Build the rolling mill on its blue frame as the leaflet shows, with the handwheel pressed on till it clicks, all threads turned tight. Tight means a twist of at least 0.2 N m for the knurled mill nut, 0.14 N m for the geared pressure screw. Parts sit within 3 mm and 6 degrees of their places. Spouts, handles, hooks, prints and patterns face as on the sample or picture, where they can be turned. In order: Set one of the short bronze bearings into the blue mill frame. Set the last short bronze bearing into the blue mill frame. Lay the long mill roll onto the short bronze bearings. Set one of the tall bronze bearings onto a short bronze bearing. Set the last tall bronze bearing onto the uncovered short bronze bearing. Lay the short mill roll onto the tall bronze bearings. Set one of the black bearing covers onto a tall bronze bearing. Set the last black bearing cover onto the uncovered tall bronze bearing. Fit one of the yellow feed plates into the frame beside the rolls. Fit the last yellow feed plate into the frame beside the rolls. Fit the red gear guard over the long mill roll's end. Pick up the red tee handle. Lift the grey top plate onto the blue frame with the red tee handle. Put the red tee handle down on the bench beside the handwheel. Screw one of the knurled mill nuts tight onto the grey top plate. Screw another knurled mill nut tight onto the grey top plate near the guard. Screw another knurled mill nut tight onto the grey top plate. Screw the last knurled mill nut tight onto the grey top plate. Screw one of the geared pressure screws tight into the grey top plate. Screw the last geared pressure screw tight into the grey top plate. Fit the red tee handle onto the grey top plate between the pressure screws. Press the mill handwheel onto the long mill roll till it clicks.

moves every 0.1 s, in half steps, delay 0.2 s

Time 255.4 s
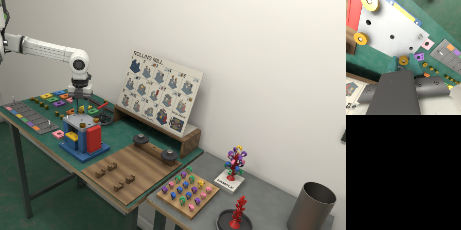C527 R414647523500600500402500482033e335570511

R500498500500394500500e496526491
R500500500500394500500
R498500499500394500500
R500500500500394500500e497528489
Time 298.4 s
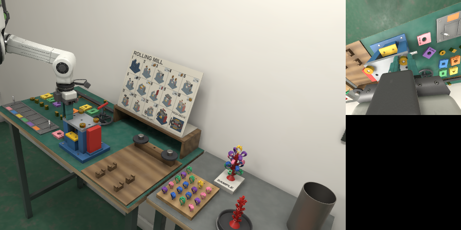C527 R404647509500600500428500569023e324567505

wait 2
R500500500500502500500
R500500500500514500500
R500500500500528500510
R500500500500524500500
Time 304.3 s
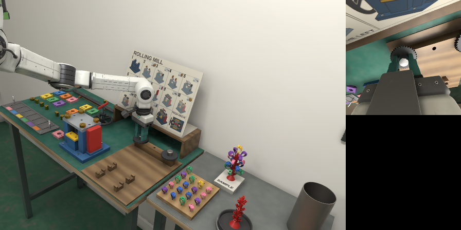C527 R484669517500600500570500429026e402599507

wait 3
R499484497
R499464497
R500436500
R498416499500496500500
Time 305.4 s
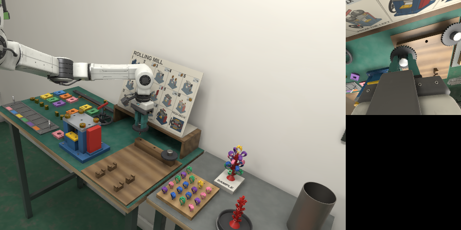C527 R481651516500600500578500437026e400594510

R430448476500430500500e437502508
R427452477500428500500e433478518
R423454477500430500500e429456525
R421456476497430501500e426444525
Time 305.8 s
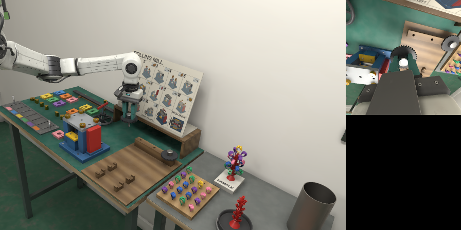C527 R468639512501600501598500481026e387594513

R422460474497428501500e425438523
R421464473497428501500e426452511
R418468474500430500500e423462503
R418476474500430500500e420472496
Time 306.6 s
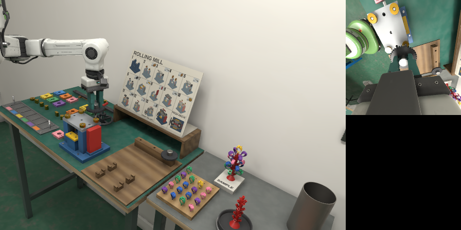C527 R434628501500600500567500574026e355579516

R497520498500486500500e494512494
Re498504499
hold
hold
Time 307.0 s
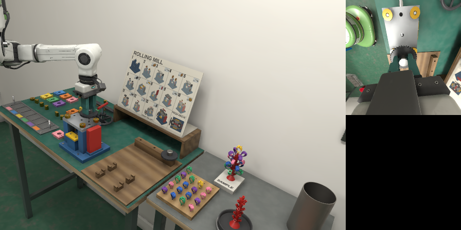C527 R430633500500600500551500586026e348584513

hold
R500506500
R498516499
R498518499
R500514500
hold
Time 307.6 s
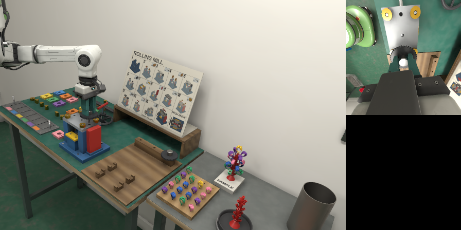C527 R429635500500600500551500586026e348585512

hold
hold
R500502500
R500508500
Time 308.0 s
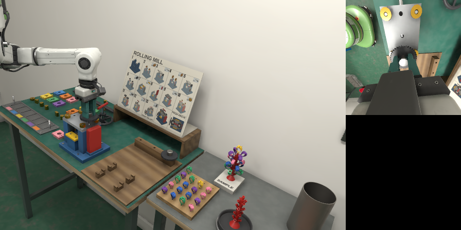C527 R429637500500600500551500586026e348586512

R498510499
R498508499500508500500
R500504500500546500500
R498500499500588500500e499464513
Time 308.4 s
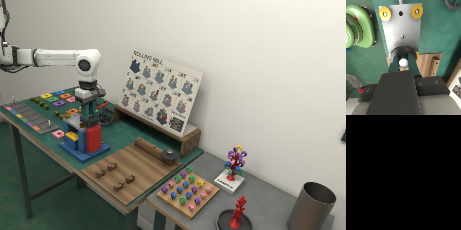C527 R430639500500600500553500585026e348587511

R498500499500608500500
R498500499500614500500e505456515
R498500499502614501500
R498500499502614501500e506460513
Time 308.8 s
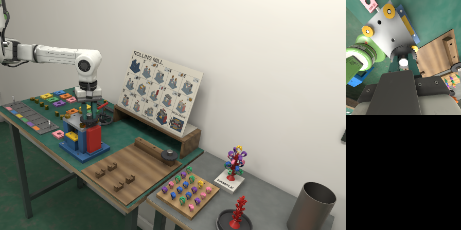C527 R430639500501600500596500528026e348579514

R498500499502614501500
R498500499501614503500e506460513
R498500499501614503500
R498500499501614503500e510464511
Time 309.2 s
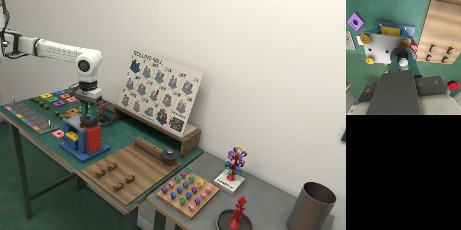C527 R430639500501600500585499448026e349571517

R498500499502614501500
R498500499502612501500e502498501
R497500501502612501500
R497500501502614501500e503502499
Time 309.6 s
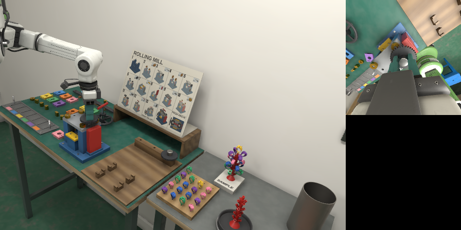C527 R430639500501600500518500402026e350567518

R497500501502614501500e498504499
R497500501502614501500
R497500501502614501500e502498501
R497500501502612501500e500502500
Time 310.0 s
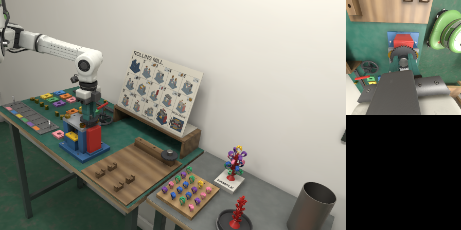C527 R430639500500600499448500415026e350567518

R497500501503612499500
R497500501503614499500e499506497
R497500501503614499500
R497502501500606500510
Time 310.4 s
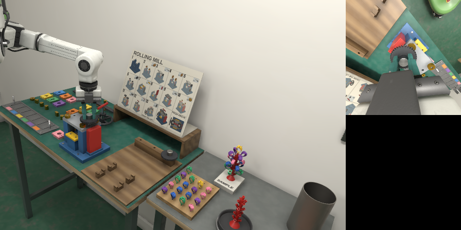C527 R430639500500600500400500492026e350567518

R497502501500566500500
R497502501500524500500
hold
hold
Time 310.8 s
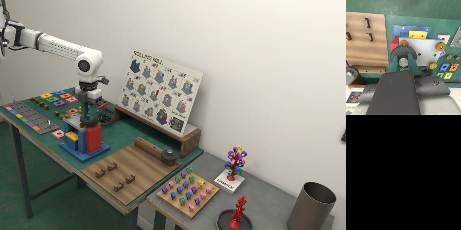C527 R430639500500600500409500541026e350565518

hold
hold
R503498499
R503496499500492500500
R500496500500456500500
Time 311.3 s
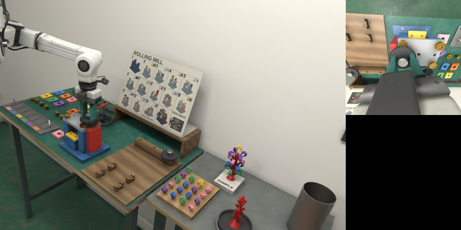C527 R429639500500600500409500542036e350565518

R498498499500418500500
R500498500500398500500
R500500500502394501500
R500500500502394501500
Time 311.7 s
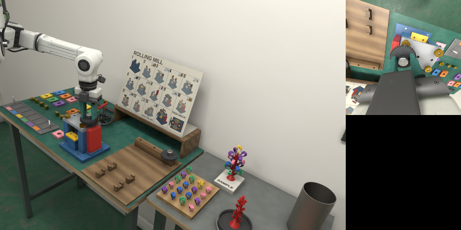C527 R429639500500600500401500512036e349568517

R501500498500394500500
R500498500500394500500e494530491
R498500499500394500500
R500500500500394500500
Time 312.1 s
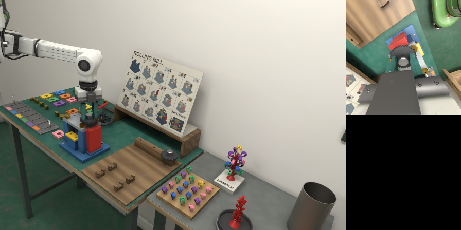C527 R429639500500600500421500438036e348575515

R501500498500394500500
R500500500502394501500e500534488
R500500500500394500500
R500498500500394500500e500528488
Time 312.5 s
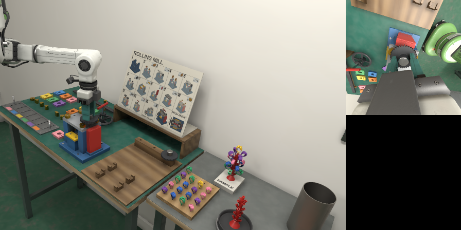C527 R429639500500600500498500400036e348585512

R498500499500394500500e499506497
R500500500500394500500
R500500500500394500500e500500500
R500500500500394500500e500500500
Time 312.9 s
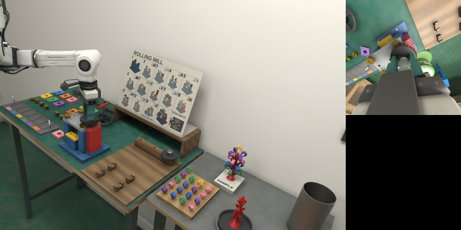C527 R429639500500600500569500428036e348589510

R500498500500396500500e501494503
R501498498500394500500e501504498
R500498500500394500500e501494503
R500500500500394500500e498502499
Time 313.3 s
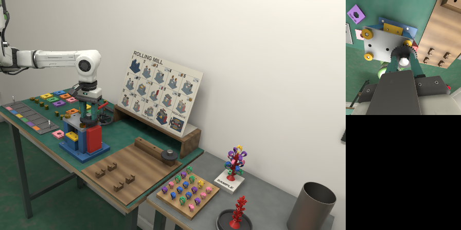C527 R429639500500600500599500488036e348589510

R500500500500394500500e499496502
R500500500500394500500e499504497
R500500500500402500500
R500500500500438500500
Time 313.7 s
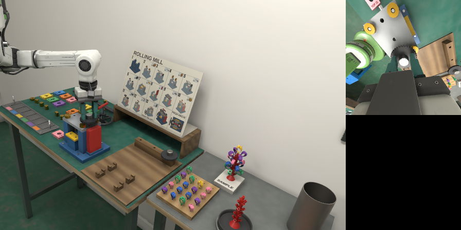C527 R429639500500600500572500569036e348589510

R499500497500476500500
hold
R500498500500500500464
hold
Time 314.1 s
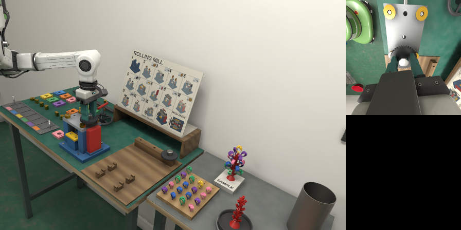C527 R429639500500600500542500591036e348592509

hold
hold
hold
hold
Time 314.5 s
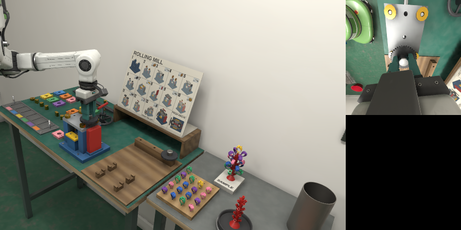C527 R429639500500600500541500591026e348592509

R501500498500508500500
R501500498500548500500e497476512
R501500498500590500500
R501500498500608500500
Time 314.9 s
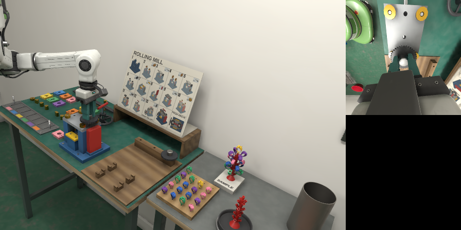C527 R429639500500600500543500590026e348592509

R499500497500612500500e499456518
R499500497500614500500
R499500497500614500500e501458514
R499500497500614500500
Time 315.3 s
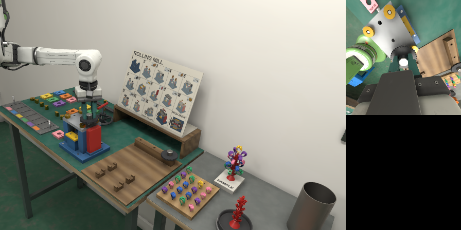C527 R430639500500600500596500528026e348581514

R498500496500612500500e503462511
R498500496500612500500
R497500498500614500500e504462509
R497500498500614500500
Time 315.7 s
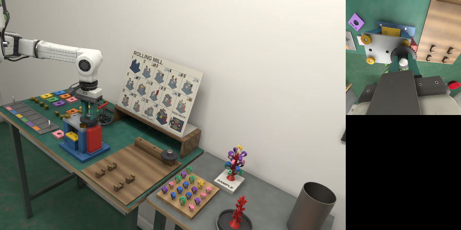C527 R430639500500600500590500457026e349575516

R497500498499614502500
R497500498499614502500e502486504
R497500498501612503500e502500501
R496500500501612503500
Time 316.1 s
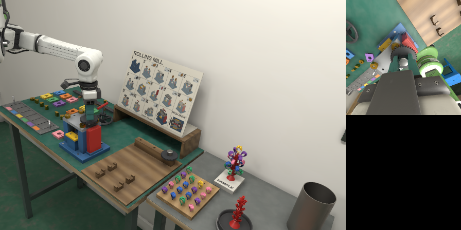C527 R430639500501600500528500404026e350568517

R496500500502614501500e500498500
R496500500502614501500e498502499
R495500501502612501500
R496500502502612501500e497506498
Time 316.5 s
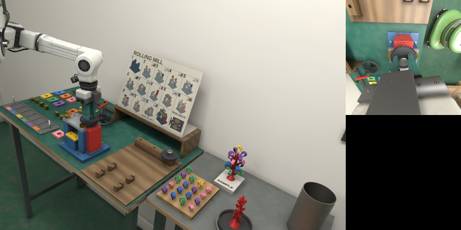C527 R430639500501600500447500415026e350567518

R496500502502614501500
R496500502502614501500
R498500503502612501500e498506499
R498500503502612501500
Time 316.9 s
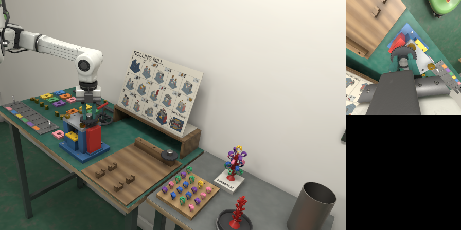C527 R430639500500600499402500482026e350567518

R499500502503606499500
R499500502503566499500
R499500502500524500500
R499500502500504500500
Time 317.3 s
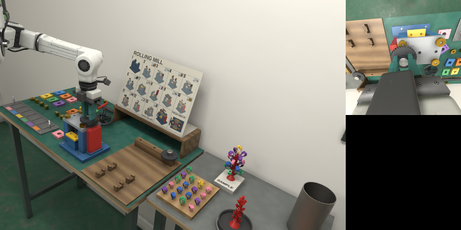C527 R429639500500600500420500559026e350566518

hold
R499500502500500500510
hold
hold
hold
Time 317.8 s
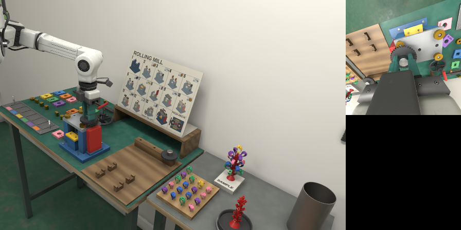C527 R429639500500600500427500568026e350565518

R500500500500492500500
R501500498500456500500
R500500500500416500500
R500498500500398500500
